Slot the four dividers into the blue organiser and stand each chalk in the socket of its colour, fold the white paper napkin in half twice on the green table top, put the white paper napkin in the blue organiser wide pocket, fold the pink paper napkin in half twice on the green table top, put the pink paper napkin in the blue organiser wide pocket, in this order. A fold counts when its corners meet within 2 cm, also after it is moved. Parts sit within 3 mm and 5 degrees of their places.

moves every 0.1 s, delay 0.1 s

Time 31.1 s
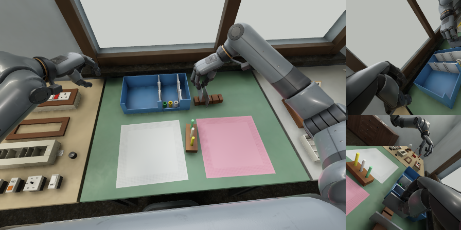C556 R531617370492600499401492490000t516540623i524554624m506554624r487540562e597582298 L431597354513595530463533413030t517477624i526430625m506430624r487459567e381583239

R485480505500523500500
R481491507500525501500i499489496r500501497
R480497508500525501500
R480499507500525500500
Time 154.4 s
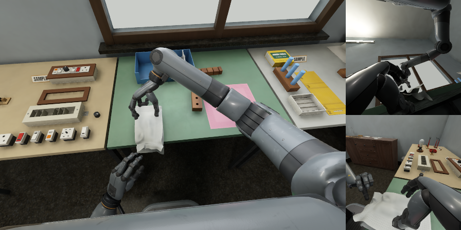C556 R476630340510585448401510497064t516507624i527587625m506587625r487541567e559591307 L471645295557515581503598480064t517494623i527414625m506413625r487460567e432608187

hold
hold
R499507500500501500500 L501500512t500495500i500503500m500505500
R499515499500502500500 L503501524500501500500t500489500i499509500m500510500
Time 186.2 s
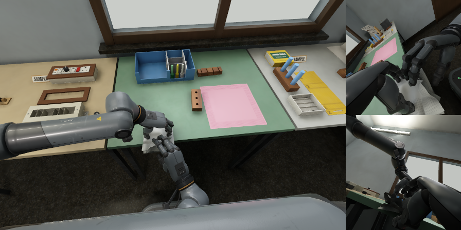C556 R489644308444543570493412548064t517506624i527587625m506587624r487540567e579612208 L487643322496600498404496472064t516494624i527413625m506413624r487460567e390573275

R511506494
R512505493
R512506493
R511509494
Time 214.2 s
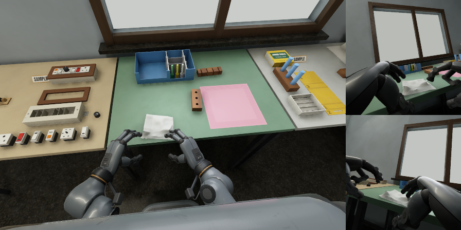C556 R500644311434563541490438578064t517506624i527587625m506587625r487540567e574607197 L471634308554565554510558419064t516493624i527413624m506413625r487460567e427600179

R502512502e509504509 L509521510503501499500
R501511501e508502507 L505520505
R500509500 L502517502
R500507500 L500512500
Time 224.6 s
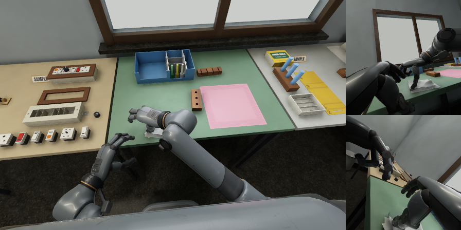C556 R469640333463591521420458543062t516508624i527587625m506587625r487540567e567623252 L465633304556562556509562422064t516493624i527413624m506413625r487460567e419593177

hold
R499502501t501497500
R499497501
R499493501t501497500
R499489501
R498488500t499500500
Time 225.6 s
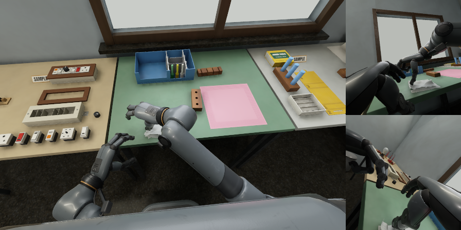C556 R469635333463591521421458543065t517506624i527587625m506587625r487540567e567623253 L465633304556562556509562422064t516493624i527413624m506413625r487460567e419593177

L500500500
hold
R500500500
R498501498
R496503494e500500497
R494505490e503500497
R495506489e505500498
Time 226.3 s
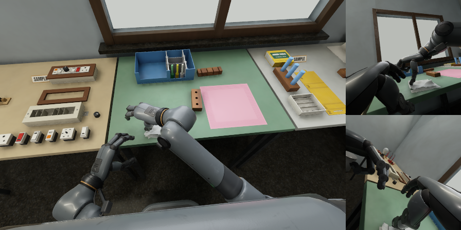C556 R468635332463590521421457543064t517506624i527587625m506587625r487540567e566623252 L465633304556562556509562422064t516493624i527413624m506413625r487460567e419593177

R496506491e504500497
R498507493e502500495
R499509494
R500509496
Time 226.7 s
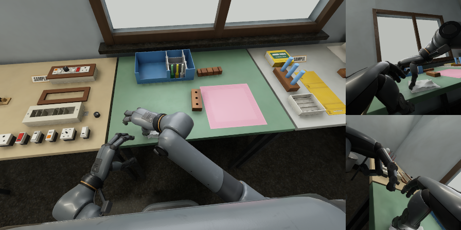C556 R466638328463590521421457543064t517506624i527587625m506587625r487540567e568623251 L465633304556562556509562422064t516493624i527413624m506413625r487460567e419593177

R500507499
R500506500
R500506500
hold
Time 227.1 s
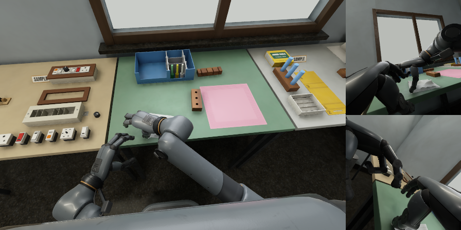C556 R466640327463590521421457543063t517507623i527587625m506587625r487540567e568623250 L464633304556562556509562422064t516493624i527413624m506413625r487460567e419593177

hold
hold
R500502501t501498500
R500498501
R502489502t501497500
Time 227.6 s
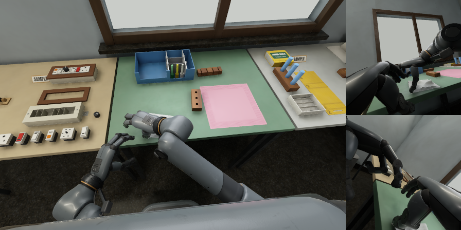C556 R466640327463591520420458543063t517507623i527587625m506587625r487540567e568623250 L465633304556562556509562422064t516493624i527413624m506413625r487460567e419593177

R506480504
R517481510t499500500
R527487515
R532492519
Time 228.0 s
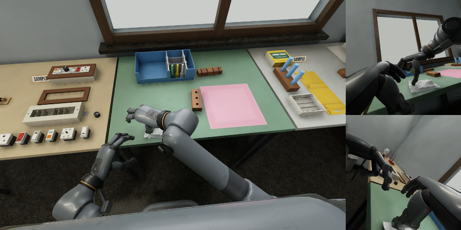C556 R471633330463591521421457543065t517506623i527587625m506587625r487540567e571622252 L465633304556562556509562422064t516493624i527413624m506413625r487460567e419593177

R533495519t500501500
R530496518
R526496515
R521497513
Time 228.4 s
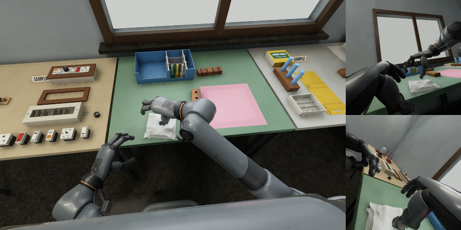C556 R484631338463590521421457543064t516506623i527587625m506587625r487540567e581619257 L465633304556562556509562422064t516493624i527413624m506413625r487460567e419593177

R517498510e509496502
R509499505e503499500
Re501499500
R500500500
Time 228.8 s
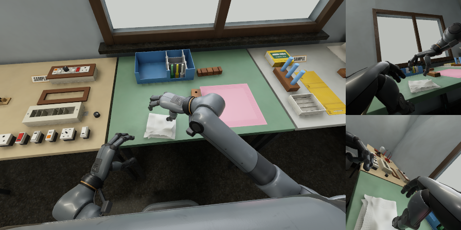C556 R490630341463590521421457543064t516507623i527587625m506587625r487540567e586617258 L465633304556562556509562422064t516493624i527413624m506413625r487460567e419593177

hold
R500501498 L502501501
R500501489 L510504505
R499503478 L520508509
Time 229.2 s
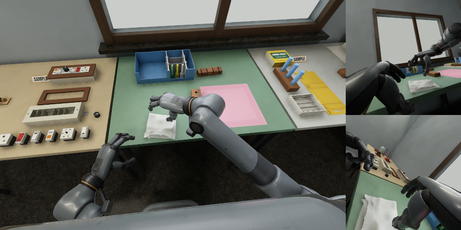C556 R490630341463590521421457543064t516507623i527587625m506587625r487540567e586617258 L465633304556562556509562422064t516493624i527413624m506413625r487460567e419594177

R499507474 L526510511
R499510476 L528511512
R500512484 L524514511
R500514491 L520517509
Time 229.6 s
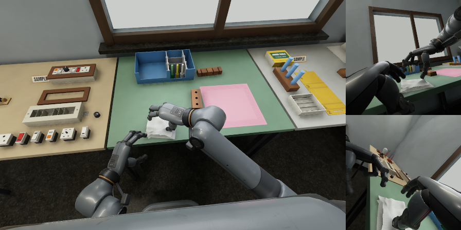C556 R490634330463590521421457543064t516507623i527587625m506587625r487540567e587617249 L476638309555562556509562422064t516493624i527413624m506413625r487460567e428602181

R499514496 L512518506
R499512498 L505517502
R500509500 L501513500
R500507500 L500510500
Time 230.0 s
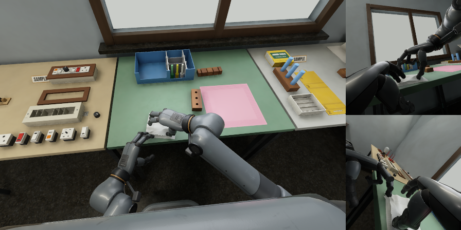C556 R490639329463590521421457543064t516507623i527587625m506587625r487540567e588617246 L480645311555562556509562422064t516493624i527413624m506413625r487460567e433606185

R500505500 L500507500
R500505500 L500506500
Rt501499500
hold
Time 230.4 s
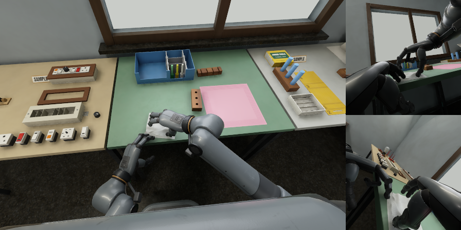C556 R490640329463591521421457543062t516508623i527587625m506587625r487540567e588617246 L480648311555561556509562422065t516493624i527413624m506412624r487460567e433607186

Rt501498501 Lm500501500
Rt501497501
L499501501m500502500
L497501501
Rt501496500 L496501501
L495501500
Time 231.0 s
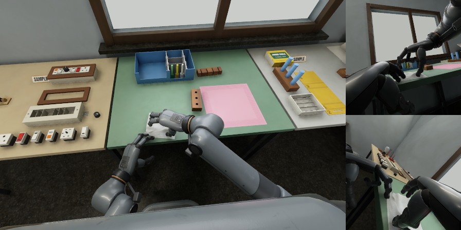C556 R490640329463591521420458543062t516508624i527587625m506587625r487540567e587617246 L480648311555561556509563422065t516493624i527413624m506412625r487460567e432607186

L495501500m500503500
Rt501495499 L494501500
L495501501
L495501501
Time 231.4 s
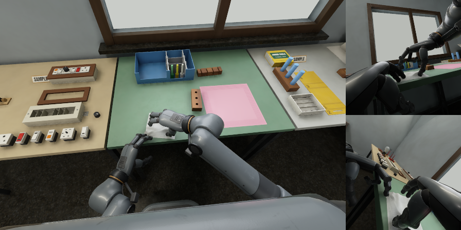C556 R490640329463591521420458543063t517508624i527587625m506587625r487540567e587617246 L478648311556561556509563423065t516493624i527413624m506412625r487460567e430607186

L495501500m500504500
Rt501495500
hold
hold
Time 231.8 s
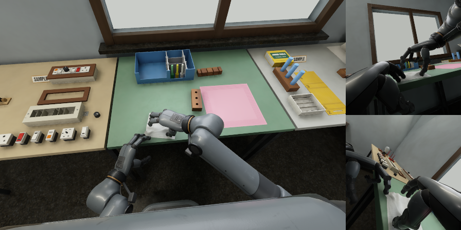C556 R490640329463591521420458543063t517507623i527587625m506587625r487540567e588617246 L477648311556561556509563423064t516493624i527413624m506412625r487460567e429606186

Rt502495500 L500499501m500504500
L500495500
L502489499
L504484498m500499500
Rt501495501 L505485498m500498500
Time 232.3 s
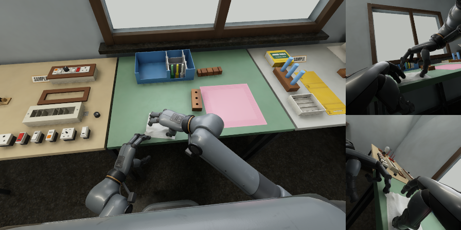C556 R490640329463591521420458543063t517507623i527587625m506587625r487540567e588617246 L477646311555562556509562422063t516493624i527413624m506416625r487460567e430605185

L505489499m500497500
R500505500 L503495500
Rt501494500
L500500500
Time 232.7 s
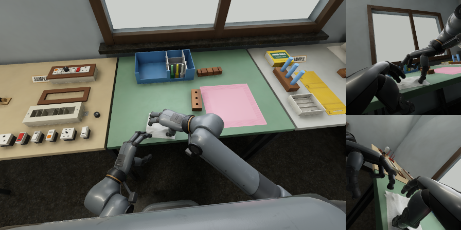C556 R490640329463591521420458543063t517507624i527587625m506587625r487540567e588617246 L479641310555562556509562422064t516493624i527413624m506413625r487460567e431605183

hold
L500501501
Rt501493499 L503506505
L506511509
L505514508
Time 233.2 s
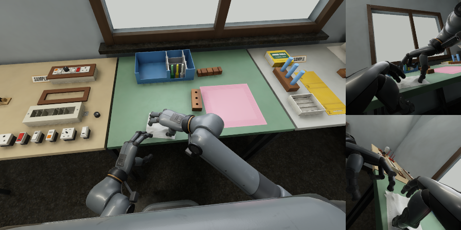C556 R490640329463591521420458543063t517507624i527587625m506587625r487540567e588617246 L480642311555562556509562422064t516493624i527413624m506413625r487460567e432605184

L501513503
Rt501493499 L499511500
L499508500
L500504500
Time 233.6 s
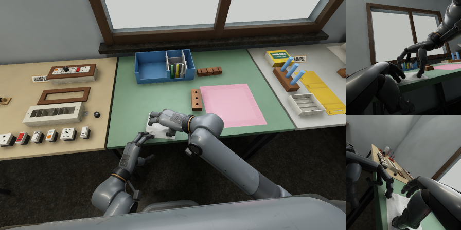C556 R490640329463591521420458543064t517507623i527587625m506587625r487540567e588617246 L480648312556562556509562422064t516493624i527413624m506413625r487460567e433608187

L500502500
L499502500m500501500
L497501500
L496501500m500502500
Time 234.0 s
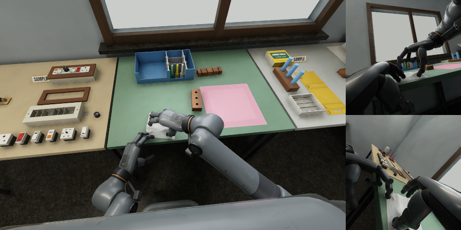C556 R490640329463591521420458543064t517506623i527587625m506587625r487540567e588617246 L480648312555561556509563422065t516493624i527413624m506411625r487460567e432608187

L496501500
L496501500m500503500
L496501500
L496501500
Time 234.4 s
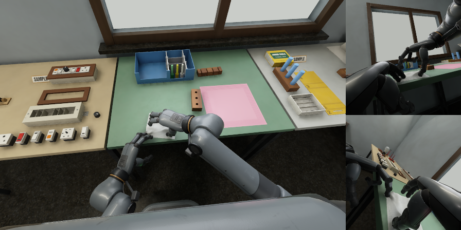C556 R490640329463591521420458543064t517507623i527587625m506587625r487540567e588617246 L478648312556561556509562422065t516493624i527413624m506411625r487460567e431607187

Rt501494500 L496501500m500504500
L497501500
hold
Rt501495500
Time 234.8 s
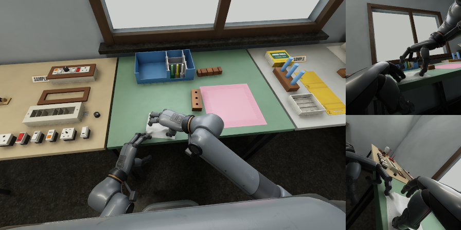C556 R490640329463591521420458543063t517507623i527587625m506587625r487540567e588617246 L477648312555561556509563423065t516493624i527413624m506412625r487460567e430607187

Lm500505500
Lm500505499
L500498500
L500495500
L500491500
L498487500m500499501
L492482494m500497501
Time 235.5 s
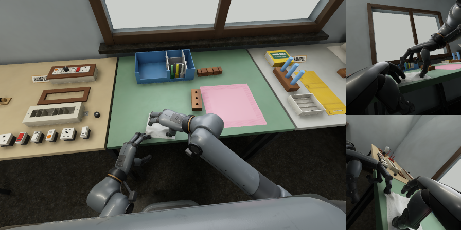C556 R490640329463591521420458543063t517507623i527587625m506587625r487540567e588617246 L477646312555562556509562422062t516493624i527413624m506416624r487460567e430606186

L484480487
L480485483m500498500
L481490484
L488495490
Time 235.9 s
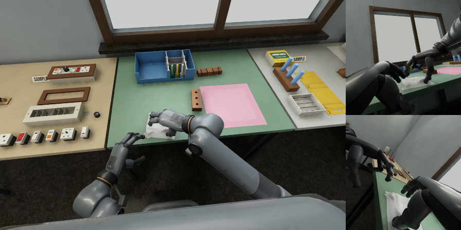C556 R490640329463591521420458543063t517507623i527587625m506587625r487540567e588617246 L472639307555562556509562422064t516493624i527413624m506414625r487460567e425600180

hold
hold
hold
hold
L504505510
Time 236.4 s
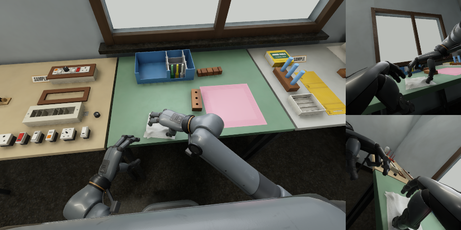C556 R490640329463591521420458543063t517507623i527587625m506587625r487540567e588617246 L469637304556562556509562422064t516493624i527413624m506413625r487460567e422596178

L507511518
L508515520
L507516517
L504516511
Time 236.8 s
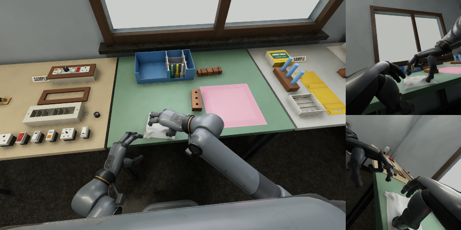C556 R490640329463591521420458543063t517507623i527587625m506587625r487540567e588617246 L471641310556562556509562422064t516493624i527413624m506413625r487460567e424602183

Rt500495501 L501515505
L500511501
L501506500
L503503500
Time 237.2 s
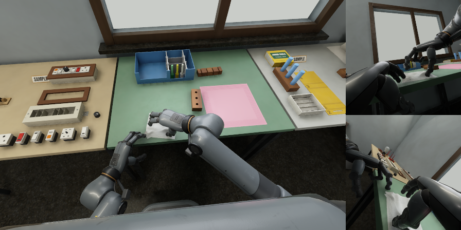C556 R490640329463591521420458543063t517507624i527587625m506587625r487540567e588617246 L472647313556562556509562422064t516493624i527413624m506413625r487460567e426606187

Rt501494499 L506502500
L507502500
L508502501
L508501501
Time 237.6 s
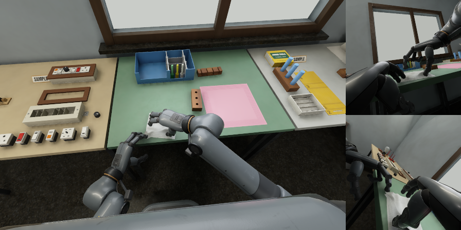C556 R490640329463591521420458543063t517507624i527587625m506587625r487540567e588617246 L474648313555562556509562422064t516493624i527413624m506413625r487460566e427606187

L507501500
hold
hold
Rt501494499
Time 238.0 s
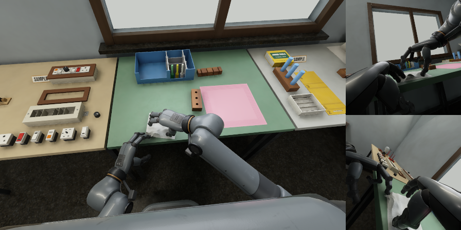C556 R490640329463591521420458543063t517507624i527587625m506587625r487540567e588617246 L476648312555562556509562422064t516493624i527413624m506413625r487460566e430607187

Lr500500501
L500500501
Rt501494500 L500497501
L499493501
L497489500
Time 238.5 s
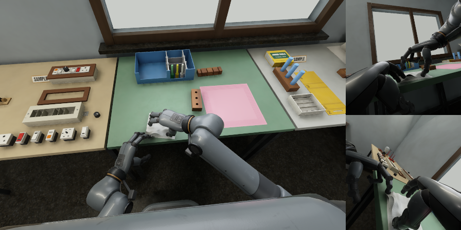C556 R490640329463591521420458543064t517507623i527587625m506587625r487540567e588617246 L476647313555562556509562422064t516493624i527413624m506413625r487460567e429607187

L495487497r500500499
L491484491
Rt501495500 L488482485
L486486483
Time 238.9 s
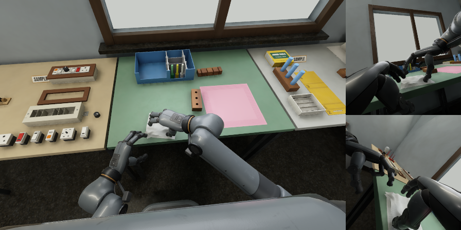C556 R490640329463591521420458543064t517507623i527587625m506587625r487540567e588617246 L473641310555562556509562422064t516493624i527413624m506413625r487460567e427604184

L485491484
L490496490
hold
hold
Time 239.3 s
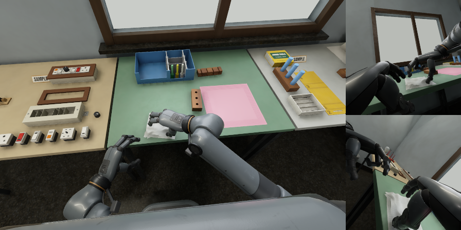C556 R490640329463591521420458543064t517507623i527587625m506587625r487540567e588617246 L469637304555562556509562422064t516493624i527413624m506413625r487460566e423596178

hold
hold
R500501500
R500496500500501500500
R501485501498502499500
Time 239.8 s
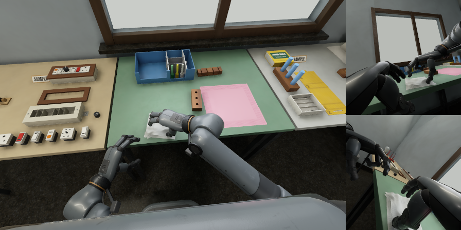C556 R490639329463591521420458543065t517505623i527587625m506587625r487540567e588617246 L469637304556562556509562422064t516493624i527413624m506413625r487460566e423596178

R503475502496504497500t500499500
R506479504492509492500t499503500 L500500500
R509488507488513488500t499504500
R510496508486516486500
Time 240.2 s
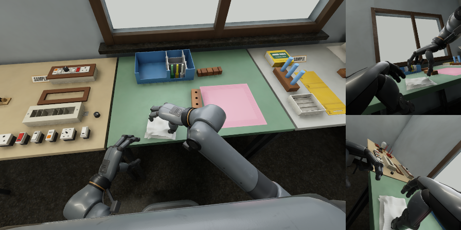C556 R492632330473595516422469554067t517504623i527587625m506587625r487540567e584619248 L469637304555562556509562422064t516493624i527413624m506413625r487460566e422596178

R510500509485516486500 L501501500501501500500
R510503508485516486500 L504502497507503502500
R511505508485516486500 L508504493514506504500
R510506508486515486500 L512507490519508505500
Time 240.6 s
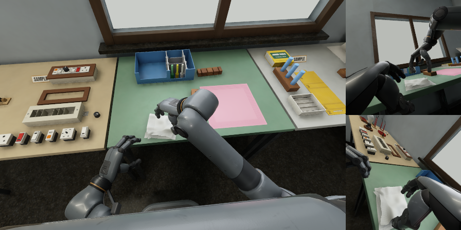C556 R497632333495600498435498576064t517506623i527587625m506587625r487540567e575621257 L470638303556559558506568426064t516493624i527413624m506413625r487460566e421597179

R509507508487514487500 L515508489523507505500
R508511506489511489500 L517510490525503504500
R508513505491509491500 L521511492525499503500
R505514503494506494500 L524511495522493502500
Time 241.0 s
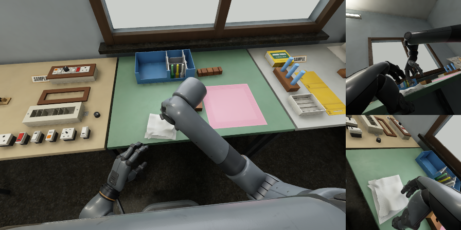C556 R502636335510597480452523585064t517506623i527587625m506587625r487540567e568620266 L477641299556540572496588453064t516493624i527413624m506413625r487460566e419600184

R503515502497503497500 L525512498519489501500
R501512501499501499500 L523512501514489501500
R500509500 L519510503510491500500
R500506500 L511505503505495500500
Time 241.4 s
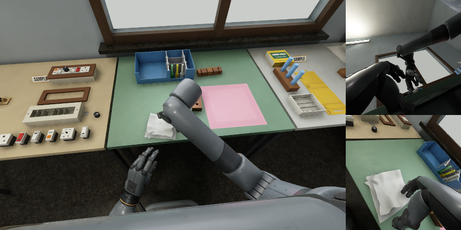C556 R503641336513596475457528586064t517506623i527586625m506586625r487540567e566620268 L486645300544521587499597477064t516493624i527413624m506413625r487460566e433609188

R500507498 L504502501502498500500
R500507492m500502500
R500506486499499499500i500502500
R500506482498498499500m500502500
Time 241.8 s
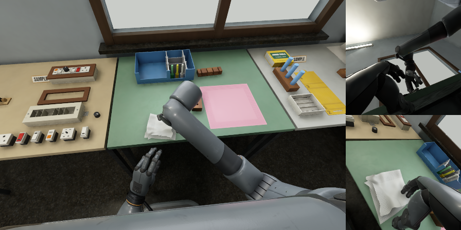C556 R503641335512596477457526586064t517506623i527587624m506586624r487540567e566620267 L488646300541518590500598481064t516493624i527413624m506413625r487460566e438611190

R500506480498498499500
R500506479498498499500m500501501
R500506479
R500506481497498499500
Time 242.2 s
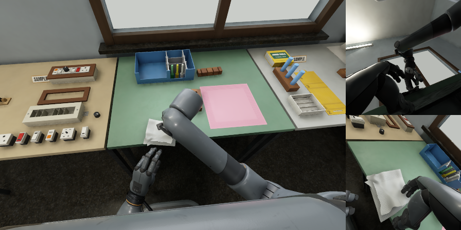C556 R502641328513597478455526586065t517506623i527588624m506588624r487540567e568621262 L488646300541518589500598481064t516493624i527413624m506413625r487460566e438611190

R500506484
R501506490i500499501
Rm500500501
Ri500498501
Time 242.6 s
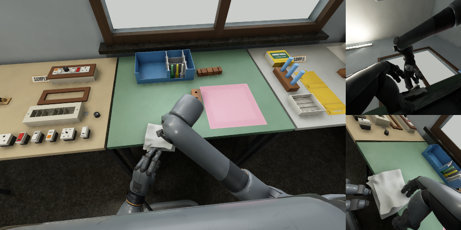C556 R502641323513597478454526585066t517506623i527588625m506588624r487540567e569622259 L488646300541518589500598481064t516493624i527413624m506413625r487460566e438611190

hold
Ri500498500
R501507499i500498500m500499501
R500506506i500498500
R499506514i500498500
